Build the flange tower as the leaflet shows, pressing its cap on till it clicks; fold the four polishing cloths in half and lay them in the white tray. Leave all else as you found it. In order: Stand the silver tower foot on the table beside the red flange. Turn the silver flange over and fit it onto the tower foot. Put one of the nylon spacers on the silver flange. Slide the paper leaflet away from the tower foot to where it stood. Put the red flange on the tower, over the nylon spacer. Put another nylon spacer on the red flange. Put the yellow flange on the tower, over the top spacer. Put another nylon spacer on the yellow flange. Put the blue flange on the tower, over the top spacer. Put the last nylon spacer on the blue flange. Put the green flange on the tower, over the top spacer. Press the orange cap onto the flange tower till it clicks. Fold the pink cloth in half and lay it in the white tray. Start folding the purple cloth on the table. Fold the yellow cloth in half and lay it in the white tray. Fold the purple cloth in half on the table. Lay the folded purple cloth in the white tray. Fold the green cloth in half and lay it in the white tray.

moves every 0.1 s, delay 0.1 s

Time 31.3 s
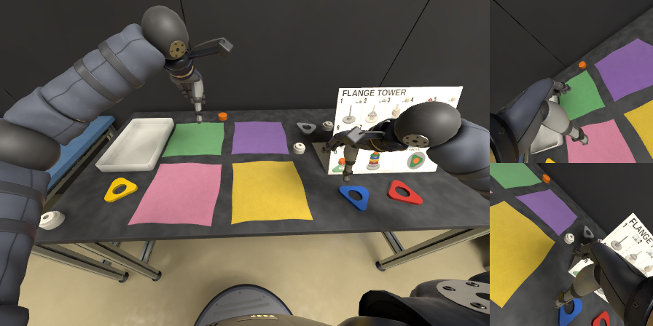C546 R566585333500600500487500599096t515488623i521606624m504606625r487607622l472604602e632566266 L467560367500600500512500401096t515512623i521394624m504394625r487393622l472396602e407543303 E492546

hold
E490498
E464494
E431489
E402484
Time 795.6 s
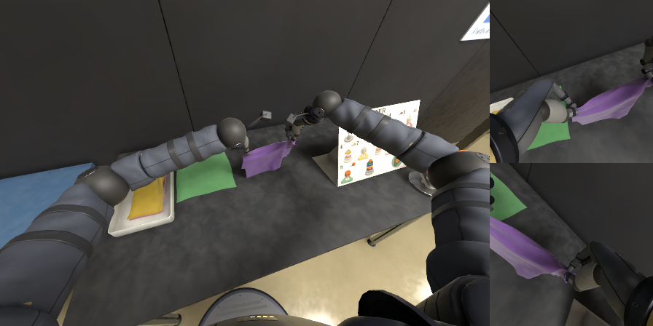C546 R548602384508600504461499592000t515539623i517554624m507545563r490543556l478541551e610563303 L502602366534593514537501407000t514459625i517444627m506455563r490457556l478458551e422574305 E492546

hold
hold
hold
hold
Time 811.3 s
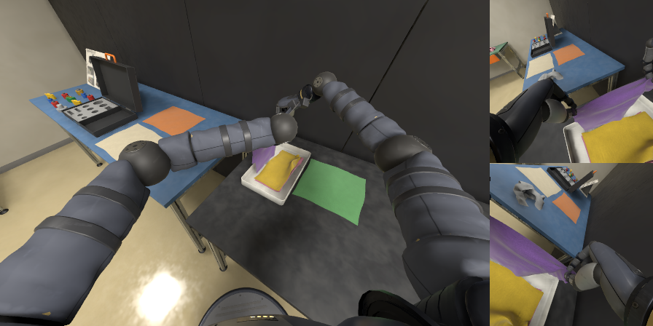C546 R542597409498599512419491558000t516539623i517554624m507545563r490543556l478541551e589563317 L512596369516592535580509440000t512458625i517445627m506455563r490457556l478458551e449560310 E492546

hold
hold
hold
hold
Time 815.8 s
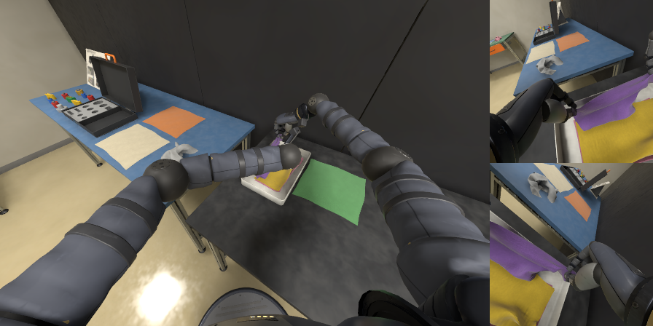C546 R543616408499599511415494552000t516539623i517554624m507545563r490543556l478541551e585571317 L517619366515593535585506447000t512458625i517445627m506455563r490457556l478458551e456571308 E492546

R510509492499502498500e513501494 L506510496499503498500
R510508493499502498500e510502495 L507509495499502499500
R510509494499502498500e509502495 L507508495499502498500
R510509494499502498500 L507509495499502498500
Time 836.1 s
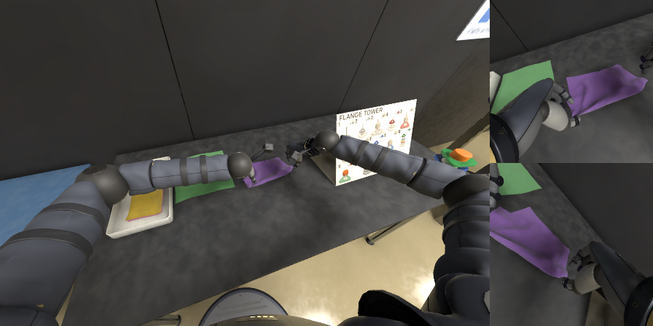C546 R552627375507600506456498590015t515525625i515569626m506543574r490540566l478539559e616570295 L507627355538592504540488409017t515475624i515431625m506457574r490460566l479461559e421573306 E492546

R491506519493501498500i500504499 L489506507497513504500
R491506521492502498500 L488507507497514505500
R491506521492502498500 L489507507497515505500
R491506521492502498500 L489506507497515505500e495493500
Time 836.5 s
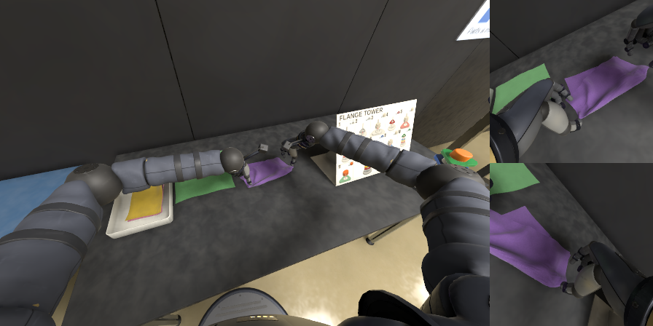C546 R549629383509599494459509591027t515518625i515576625m506543574r490540566l478539559e608571303 L503630357532595494524486404028t515483624i515423625m506457574r490460566l479461559e418571305 E492546

R491506520493502498500 L490506507497514505500e497491501
R493507515495501499500 L492508505498511504500
R496509510497501499500 L495510503499507503500
R498510504 L498511501
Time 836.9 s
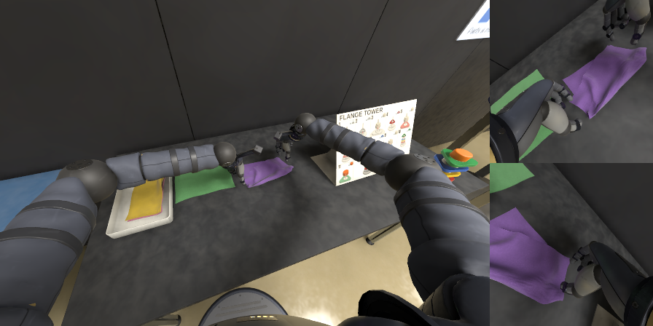C546 R546632390511598483461520590027t515517625i515576625m506543574r490540566l478539559e596572311 L498633359523596484505483402028t515483624i515423625m506457574r490460566l479461559e417569305 E492546

R499511500500500500500 L500511499500501500500
R501509500 L500509499
R500506500 L500506500
L500503500
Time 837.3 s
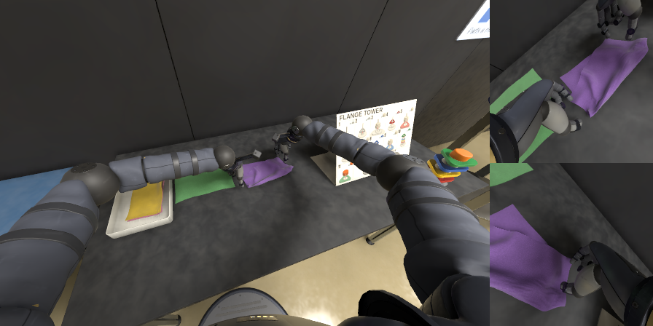C546 R545636392511598482461521590027t515517625i515576625m506543574r490540566l478539559e593574312 L497637360521596483502482402028t515483624i515423625m506457574r490460566l479461559e417571305 E492546

R500501500
hold
hold
hold
R500500499 L502501500
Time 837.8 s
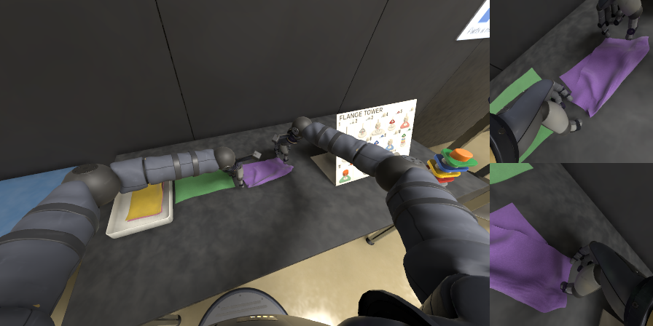C546 R545637392511598482461521590027t515517625i515576625m506543574r490540566l478539559e593574312 L497638360521596483502483402028t515483624i515423625m506457574r490460566l479461559e418571305 E492546

R501501498 L503502500
R501501498 L503502499
L501502499
R500500500 L500502499
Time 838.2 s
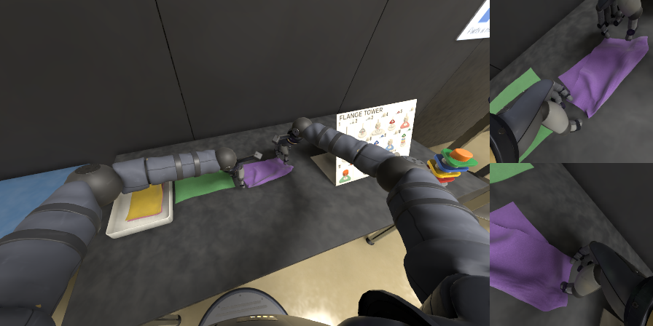C546 R545637391511598482461521590027t515517625i515576625m506543574r490540566l478539559e593574312 L498639360521596483502483402028t515483624i515423625m506457574r490460566l479461559e418572305 E492546

R500501500 L500502500
L500503500
hold
hold
R500501500
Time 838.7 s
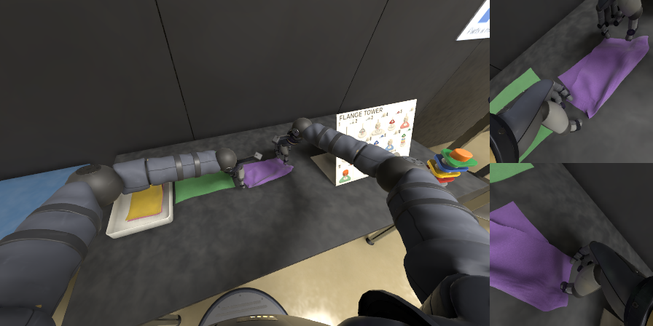C546 R545638391511598482461521590027t515517625i515576625m506543574r490540566l478539559e593575312 L498639360521596484502483401028t515483624i515424625m506457574r490460566l479461559e419572305 E492546

L499502501i499500501
L498503504
L497503506i499499501
R499501501 L496502508i499496500
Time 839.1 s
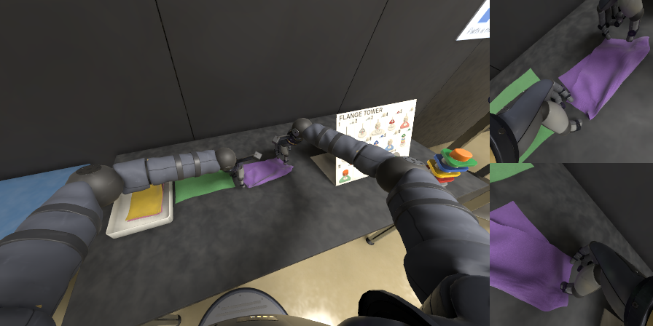C546 R545638391511598482461521590027t515517625i515576625m506543574r490540566l478539559e593575312 L498640361522596484502483401026t515483624i515428625m506457574r490460566l479461559e419572305 E492546

L495502510i499494500
L494503511i499492500
R500501500 L495503511i498491501
L495502511i498489501
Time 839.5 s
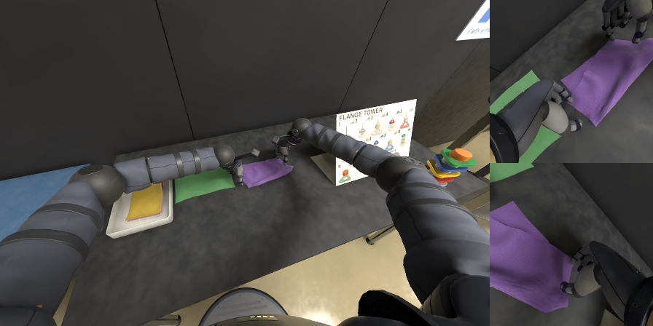C546 R545638391511598482461521590027t515517625i515576625m506543574r490540566l478539559e593575312 L497640365522596484502483401025t515483624i516430625m506457574r490460566l479461559e419573305 E492546

L494502511i498488501
R500502501 L494503512i498488501
L494503512i498488500
L494503511i498487500
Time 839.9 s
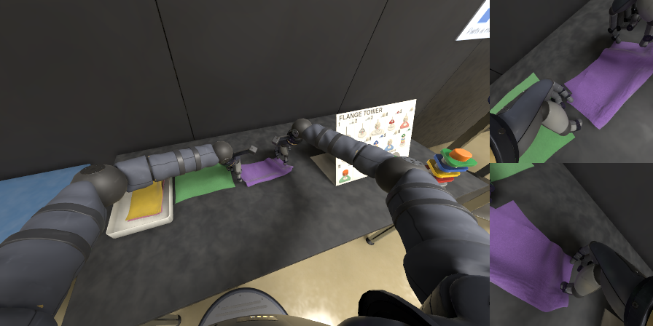C546 R545639391511598482461521590027t515517625i515576625m506543574r490540566l478539559e593575312 L495640369522596484502483401026t515483624i515427625m506457574r490460566l479461559e421573306 E492546

L494504510
L495504510i499488500
R500502501 L495503509
R500502501 L496503507i498487501
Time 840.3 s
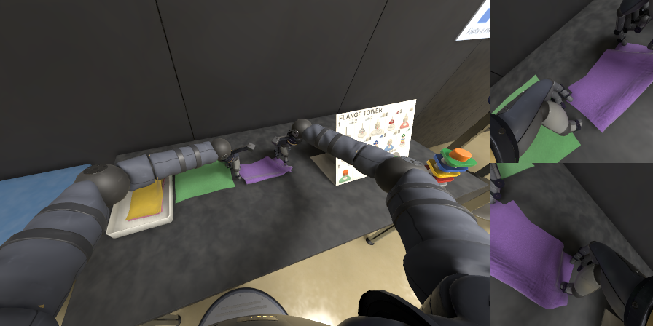C546 R545639391511598482461521590027t515517625i515576625m506543574r490540566l478539559e593575313 L494640373522596484502483401027t515483624i515425625m506457574r490460566l479461559e422573306 E492546

L497503505i498488501
hold
hold
Ri500500501
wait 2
R500502501
hold
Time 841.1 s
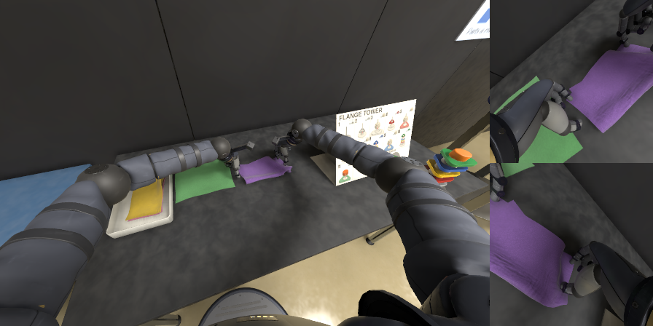C546 R545639392511598482461521590027t515517625i515576626m506543574r490540566l478539559e593575313 L493639374522596484502483401028t515483624i515423626m506457574r490460566l479461559e422573306 E492546

hold
R502502501 Li499490500
R504502502 L498503502
R506502503i499501499 L497503503
R507502503 L497504504
R508502503 L498504504
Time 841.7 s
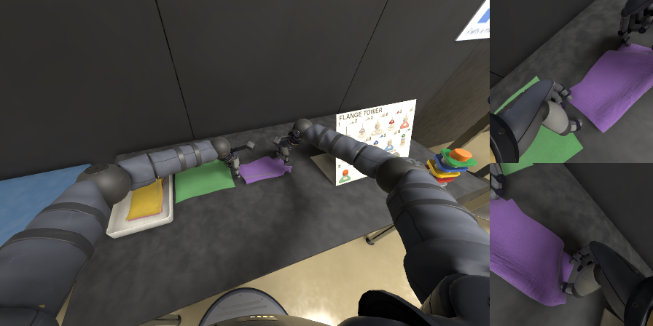C546 R547639392511598482461521590027t515517625i515576626m506543574r490540566l478539559e594575312 L493639375522596484502483401029t515483624i515422626m506457574r490460566l479461559e422573306 E492546

R508501503 L498504505i498491500
R508501503 L499504506
R507502503 L499504506
R507502504 L500503506i499491500
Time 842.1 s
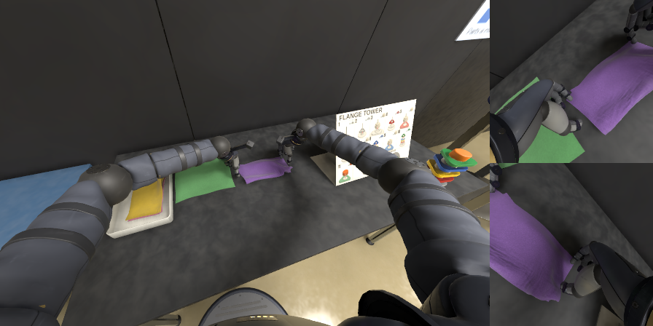C546 R550639393511598482461521590028t515517625i515577625m506543574r490540566l478539559e594575312 L493639376522596484502483401028t515483624i515423625m506457574r490460566l479461559e423573307 E492546

R508501504i500499501 L502504507
R508502503 L503504507
R507502502 L504503505
R506503502 L504503504
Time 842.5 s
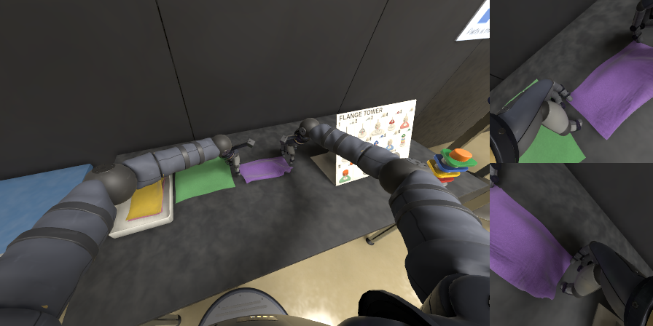C546 R553639394511598482461521590027t515517625i515576626m506543574r490540566l478539559e595575311 L494639378521596484502483401028t515483624i514424625m506457574r490460566l479461559e426573307 E492546

R505503502 L504504504
R504503502 Li500492501
hold
R502503501
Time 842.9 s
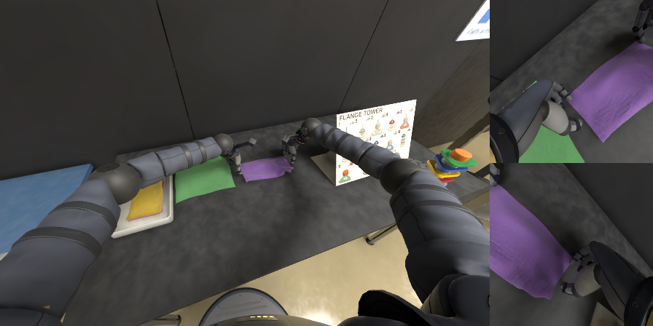C546 R555639394511598482461520590027t515517625i515576626m506543574r490540566l478539559e596575311 L495639379521596484502483401028t515483624i514423625m506457574r490460566l479461559e428573308 E492546

Ri500501499 Li501492501
hold
R502501501 Li501493500
R502498501
R500495501i499500500 L502504501
R498494500
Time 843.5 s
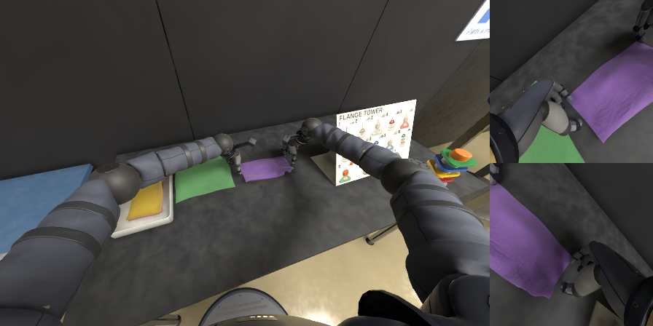C546 R556639394511598482461521590028t515517625i515577625m506543574r490540566l478539559e596575311 L495639379521596484503483401028t515483624i515423625m506457574r490460566l479461559e428573307 E492546

R497497498
R497500498 Li501493501
R497503499
R498505499
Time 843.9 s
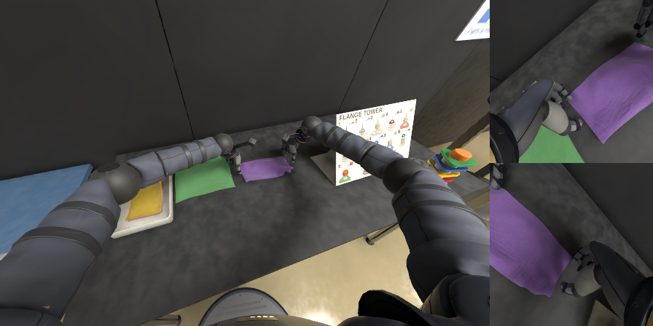C546 R554637393511598482462521590028t515517625i515577625m506543574r490540566l478539559e597575311 L495639379521596484502483401028t515483624i515423625m506457574r490460566l479461559e428573307 E492546

R499505500
R500504501 Li501494500
R500503501
hold
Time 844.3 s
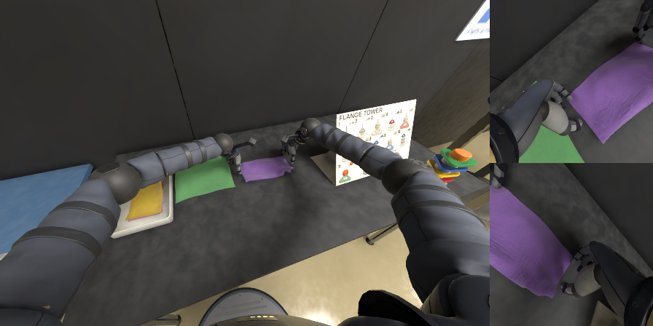C546 R554639393511598482461521590028t515517625i515577625m506543574r490540566l478539559e596575311 L495639380521596484503483401028t515483624i515423626m506457574r490460566l479461559e428573307 E492546

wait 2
Li500495501
hold
R501501501
hold
R501501501
R501501501
hold
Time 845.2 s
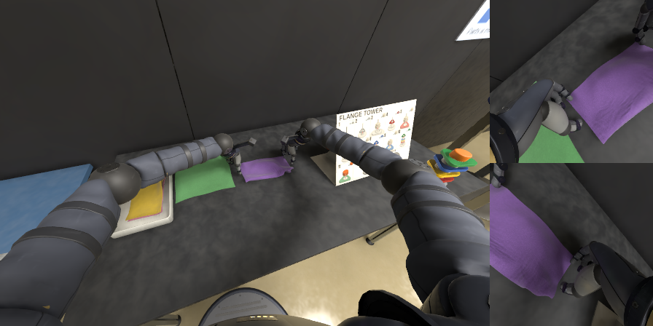C546 R554639393511598482461521590028t515517625i515577625m506543574r490540566l478539559e596575311 L495639380521596484502484401028t515483624i515423626m506457574r490460566l479461559e428573307 E492546

Li501496500
R500502501
hold
Li500497500
Ri500500501
R501502500
Li500498501
Ri501500500
hold
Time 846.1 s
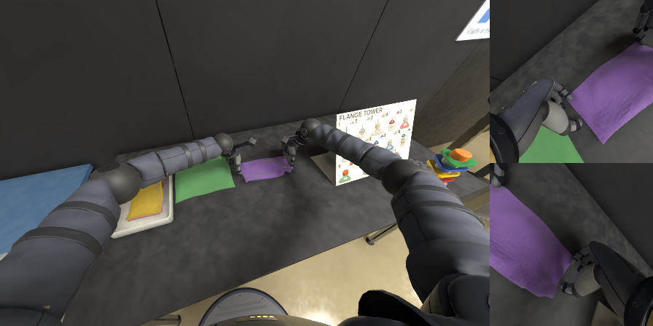C546 R554639393511598483461520590027t515517625i515576626m506543574r490540566l478539559e596575311 L495639380521596484502484401029t515483624i515422625m506457574r490460566l479461559e428573308 E492546

R501503499 Li501499500
R501503496
R502503494
R503503493
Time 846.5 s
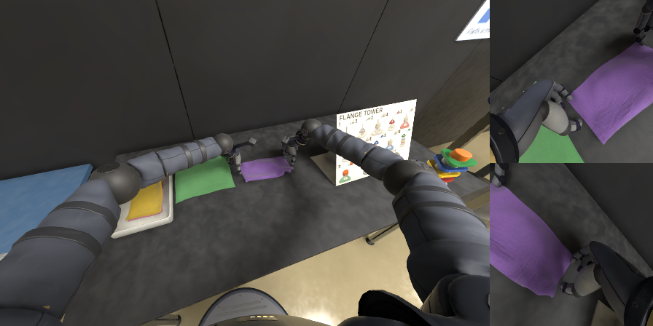C546 R554639392511598483462520590028t515517625i515578625m506543574r490540566l478539559e597575310 L495639380521596484502484401028t515483624i515423625m506457574r490460566l479461559e428573307 E492546

R503503492i500497500
R504503491i500496500 Li500499500
R504503492
R504503492i500495500
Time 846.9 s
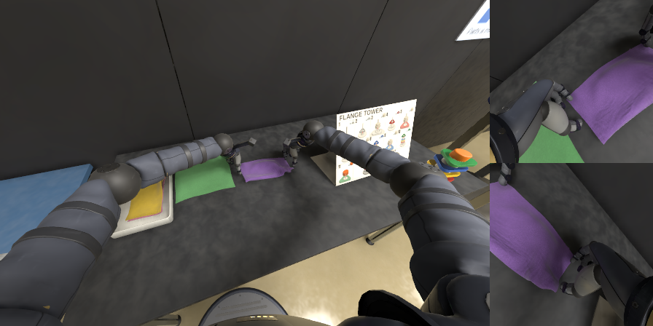C546 R555639389511598483461520590029t515517625i515579626m506543574r490540566l478539559e600575308 L495639380521596484502484401028t515483624i515423625m506457574r490460566l479461559e428573307 E492546

R503503493 Li500500501
R503503494i500495500
hold
Ri501495500
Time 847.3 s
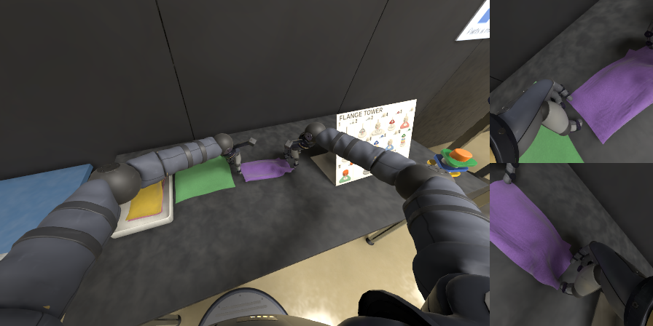C546 R556639387511598483461520590028t515517625i515577626m506543574r490540566l478539559e603575306 L495639380521596484502484401028t515483624i515423626m506457574r490460566l479461559e428573307 E492546

Ri501495499 Li501500500
hold
hold
hold
Ri500498500
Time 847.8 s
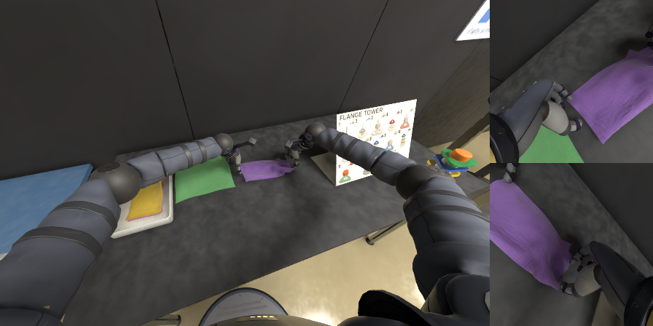C546 R556639386511598483461520590027t515517625i516575625m506543574r490540566l478539559e603575306 L495639380521596485502484401028t515483624i515424626m506457574r490460566l479461559e428573307 E492546

hold
Ri500499500
R501500500
R501496500i499499500
R498491501498500499500
R493488504497500499500i500501500
R486490508495500498500i500502500 Li500500499
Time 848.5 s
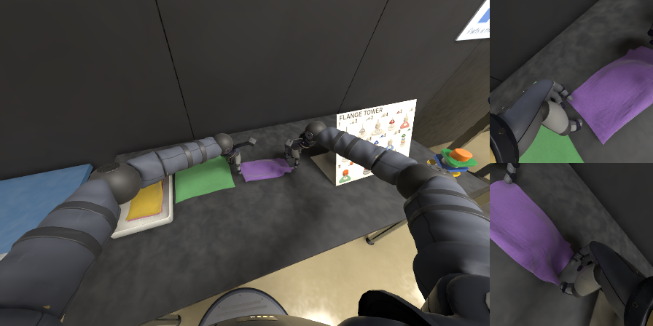C546 R556637386512598481462522590026t515517625i515574625m506543574r490540566l478539559e602575307 L495639380521596485503484401028t515483624i515424626m506457574r490460566l479461559e428573307 E492546

R478495512492500496500
R476502512491500496500
R482507508494500497500
R492508504 Li501500501
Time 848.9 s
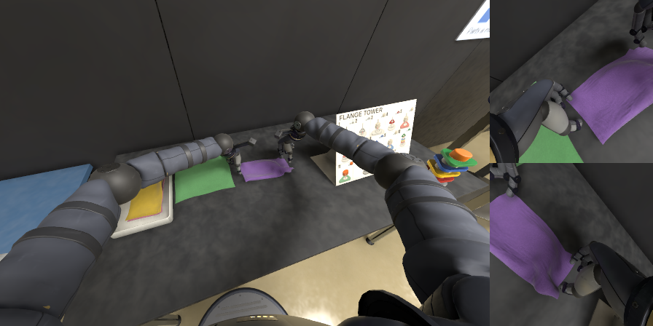C546 R548635390516594471463533587027t515517625i515576625m506543574r490540566l478539559e590573314 L495640380521596484502483401028t515483624i515424624m506457574r490460566l479461559e428573307 E492546

R498507502
R501506501500500500500
hold
R500501500
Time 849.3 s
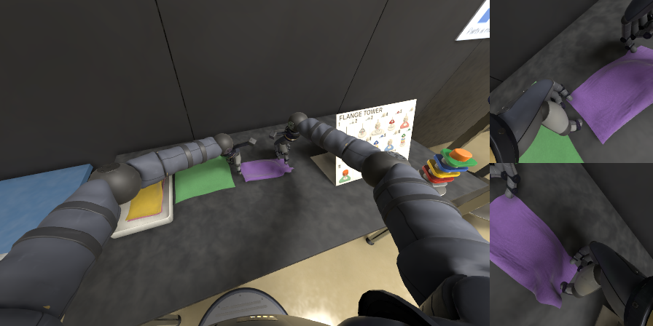C546 R546638391517594469463535586027t515517625i515576625m506543574r490540566l478539559e585574316 L495639380521596484502484401028t515483624i515423625m506457574r490460566l479461559e428573307 E492546

Li500500501
hold
hold
Ri500501501
hold
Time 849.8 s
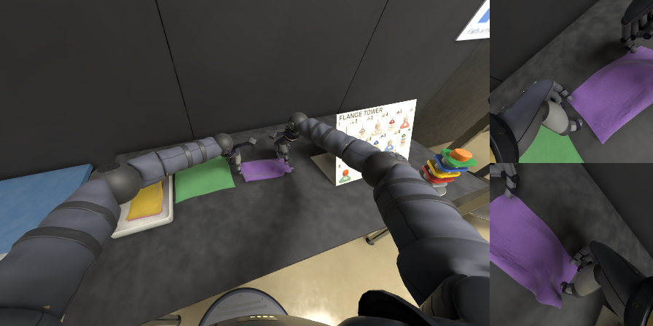C546 R546638391517594469463535586027t515517625i515576625m506543574r490540566l478539559e586574316 L495639380521596484502484401028t515483624i515424626m506457574r490460566l479461559e428573307 E492546

R500502500
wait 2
Ri500502500
Li501499500
hold
R501502501
R502502501i500502500
R504502502 Li500499500
R507502503
R508502503i500503500
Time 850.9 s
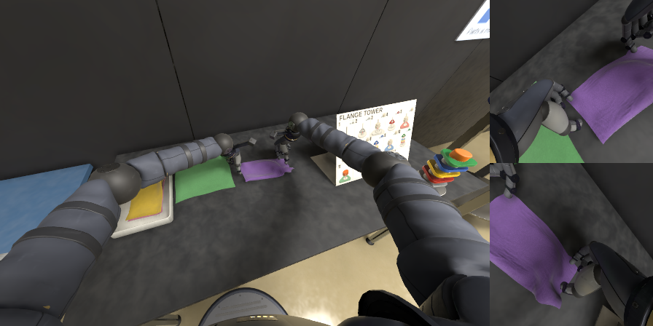C546 R547638391517594469463535586027t515517625i515576625m506543574r490540566l478539559e586574316 L495639380521596484502484401028t515483624i515424625m506457574r490460566l479461559e428573307 E492546

R509502503 Li500499500
R510502504i499503500
R511502504
R510502504
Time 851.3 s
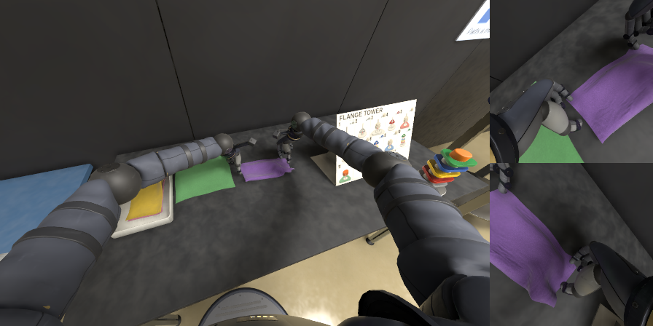C546 R550638393517594469463535586027t515517625i516577625m506543574r490540566l478539559e586574316 L495639380521596484502483401028t515483624i515424625m506457574r490460566l479461559e428573307 E492546

R510502504i499502500
R511502504
R510502504 Li500499500
R509502504i498502500
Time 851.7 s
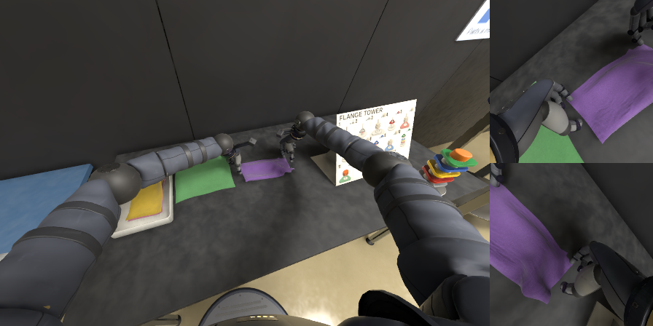C546 R554638394517594469463535586027t515517625i516576625m506543574r490540566l478539559e586574316 L495639380521596484502483401028t515483624i515424625m506457574r490460566l479461559e428573307 E492546

R507501504
R506502503
R503502502
hold
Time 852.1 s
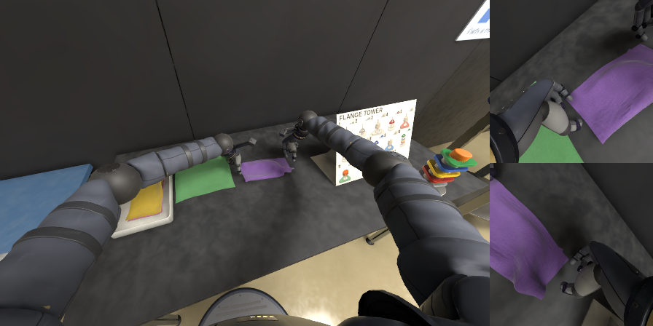C546 R557638395517594469463535586027t515517625i514576625m506543574r490540566l478539559e586574316 L495639380521596484502483401028t515483624i515424625m506457574r490460566l479461559e428573307 E492546

Li500499501
hold
Ri500502501
R499501503501500501500
R497500505503500502500
R491499507505500502500i500503500
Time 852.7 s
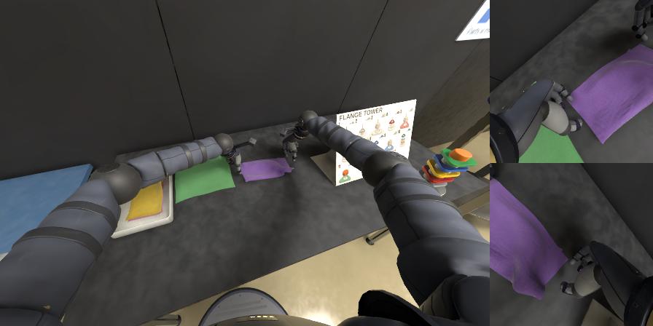C546 R557638396516594470463534586027t515517625i515576626m506543574r490540566l478539559e586574316 L495639380521596484502484401028t515483624i515424626m506457574r490460566l479461559e428573307 E492546

R484499507505500502500
R479500505i500499500 Li501498500
R477501502i500498500
R480501497
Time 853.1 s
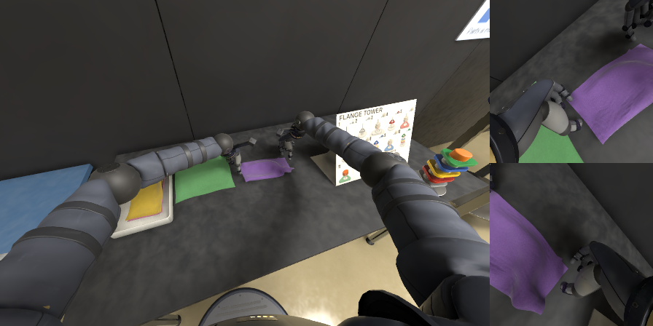C546 R551638398514596475462528588028t515517625i515578626m506543574r490540566l478539559e584575317 L495639380521596484502484401028t515483624i515424625m506457574r490460566l479461559e428573307 E492546

R486501493
R495501490 Li500497501
R502501489
R505501490
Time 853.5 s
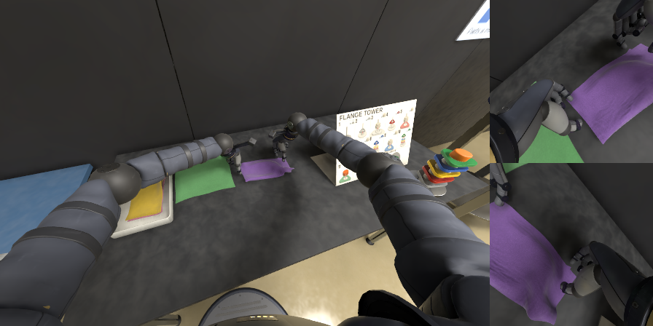C546 R544638396514596476462528588028t515517625i515577626m506543574r490540566l478539559e584576316 L495639380521596484502483401028t515483624i516424625m506457574r490460566l479461559e428573307 E492546

R504500491 Li500497500
R503500493
R502501495
hold
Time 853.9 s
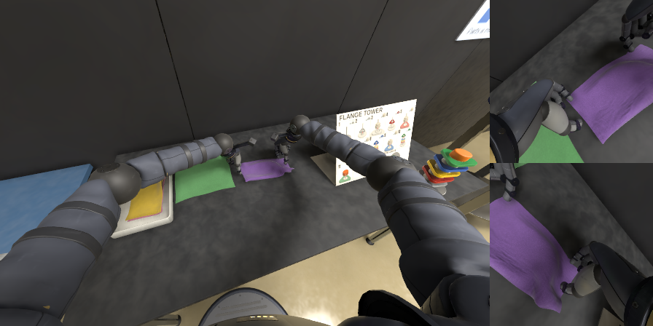C546 R546638392514596476462528588028t515517625i515577626m506543574r490540566l478539559e589576314 L495639380521596484502483401028t515483624i515424625m506457574r490460566l479461559e428573307 E492546

Li499497500
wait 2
Li500497501
R498501502
R497501502
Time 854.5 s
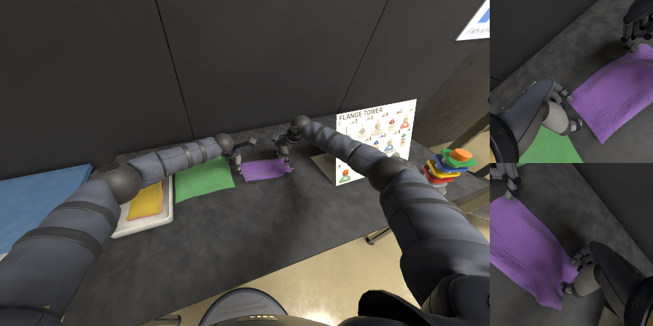C546 R546638391514596475462528588028t515517625i515577626m506543574r490540566l478539559e590576314 L495639379521596484502483401028t515483624i515424625m506457574r490460566l479461559e428573307 E492546

hold
R500501501
Ri500500499
R500502501
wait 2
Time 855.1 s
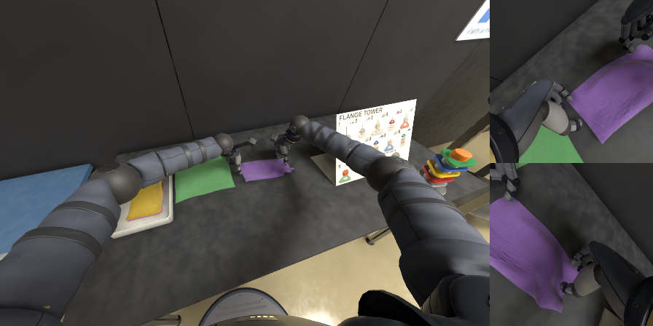C546 R545639392514596475462528588027t515517625i515576625m506543574r490540566l478539559e589577314 L495639380521596484502483401028t515483624i515424626m506457574r490460566l479461559e428573307 E492546

R501501501i500501501
R503501502 Li501497500
R504502503
R505502504
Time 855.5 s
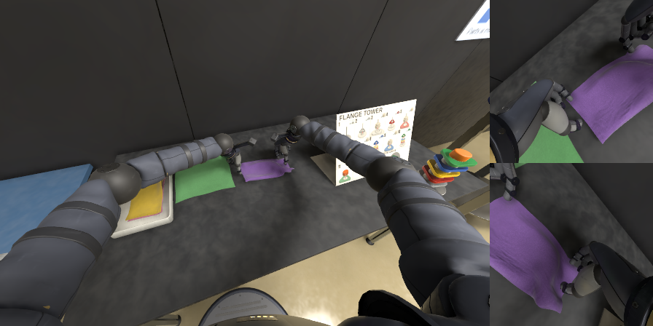C546 R546639392514596476462528588027t515517625i515576625m506543574r490540566l478539559e589577314 L495639380521596484502483401028t515483624i515424625m506457574r490460566l479461559e428573307 E492546

R505502504 Li500497500
R506502504
R506502504i499503500
R506502503
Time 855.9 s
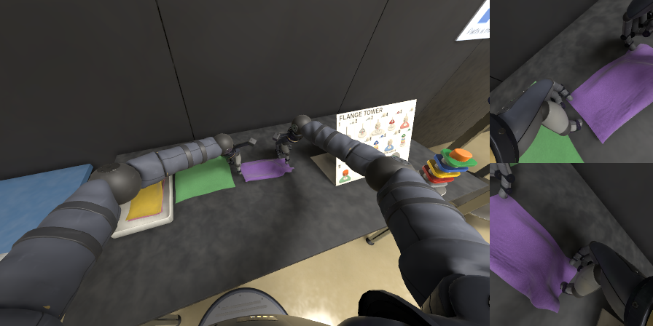C546 R548639393513596476462528588027t515517625i516575625m506543574r490540566l478539559e589577314 L495639380521596484502483401028t515483624i515423625m506457574r490460566l479461559e428573307 E492546

hold
Ri499503500
Ri499503500
hold
Ri499503500 Li499497501
hold
R502502501
R504502502i499503501
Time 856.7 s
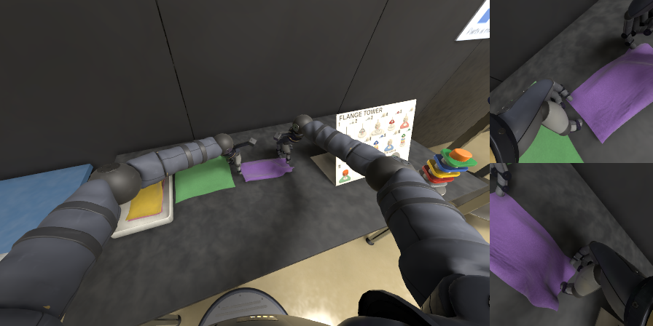C546 R549639394513596476462528588027t515517625i515576625m506543574r490540566l478539559e589576315 L495639380522596484502483401028t515483624i515424626m506457574r490460566l479461559e428573308 E492546

R506502502
R507502502
R508503503i499503500
R509503503
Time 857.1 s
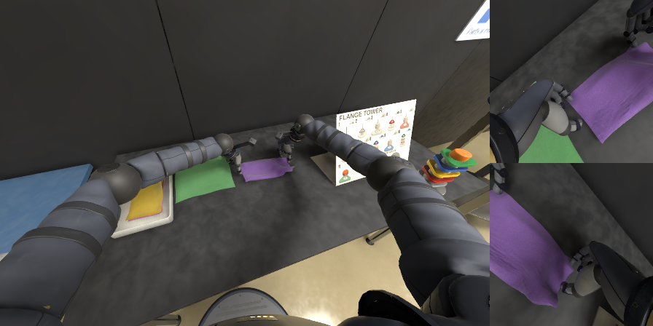C546 R551638394513596476462527588028t515517625i515577626m506543574r490540566l478539559e589576314 L495639380522596484502483401028t515483624i515423626m506457574r490460566l479461559e428573308 E492546

R509503503 Li500498500
R509502503
R509502503i499502500
R509502503i499501500
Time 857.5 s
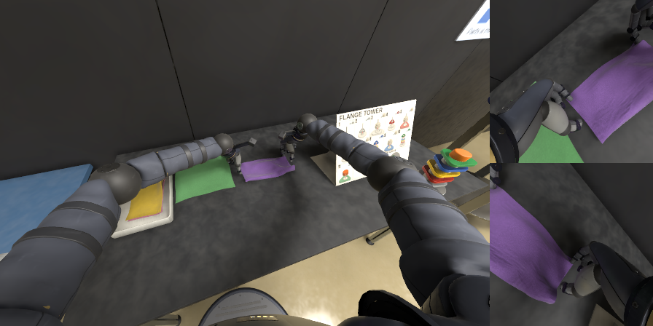C546 R554638395513596476462528588028t515517625i515578626m506543574r490540566l478539559e589576314 L495639380522596484502483401028t515483624i515424625m506457574r490460566l479461559e428573307 E492546

R508502502
R507502502 Li501497500
R505502502
hold
